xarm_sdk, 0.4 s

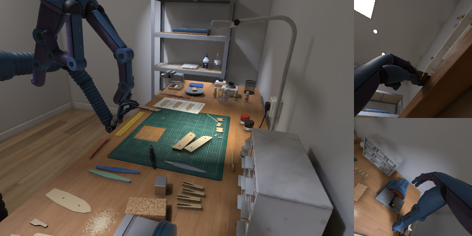R 851 -113 414, -2 2 -100, 100 -2 -2, 116, tips 15 -25 139, 24 110 142, 6 110 142, -9 31 71. L 494 824 3, 92 25 30, 29 7 -96, 0, tips 15 -38 144, 23 -52 143, 6 -51 142, -9 -36 58. Camera 1058 -362 499, -23 89 -40, 96 27 4
right.set_servo_cartesian([851.2, -112.9, 413.5, -178.8, -0.9, 88.6])
right.set_gripper_position(850)
right.move_thumb(15.2, -25.4, 139.3)
right.move_index(24.0, 110.5, 142.3)
right.move_middle(6.1, 110.4, 142.1)
right.move_ring(-8.8, 31.2, 71.3)
left.set_servo_cartesian([494.3, 823.7, 3.2, -72.8, -0.2, -74.7])
left.set_gripper_position(0)
left.move_thumb(14.6, -37.6, 143.6)
left.move_index(22.9, -52.0, 142.5)
left.move_middle(6.4, -51.2, 141.7)
left.move_ring(-8.8, -36.1, 57.7)

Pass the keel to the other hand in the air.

right.set_servo_cartesian([834.8, -75.8, 391.4, -171.7, -7.7, 77.6])
right.set_gripper_position(796)
right.move_thumb(15.2, -19.7, 141.1)
right.move_index(23.9, 103.6, 142.3)
right.move_middle(6.0, 103.8, 142.1)
right.move_ring(-8.9, 31.2, 71.0)
left.set_servo_cartesian([493.9, 817.8, 75.4, -72.9, 0.1, -77.0])
left.move_thumb(18.0, -71.5, 135.7)
left.move_index(19.9, -33.1, 132.8)
left.move_middle(5.1, -33.9, 132.2)
left.move_ring(-9.2, -35.5, 57.9)
